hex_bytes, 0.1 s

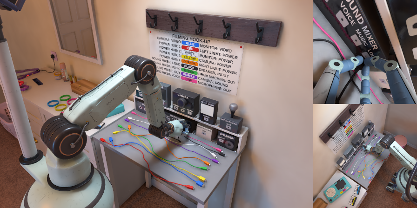R 131 815 1103, 58 46 67, 80 -46 -38, 6, tips 0 -13 146, 6 4 144, -11 8 147. Base. Camera 863, -2 51 86, 100 4 0

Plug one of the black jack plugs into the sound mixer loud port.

80780080B800800800FFF8008008007EF7F57F180D8007F9800800800
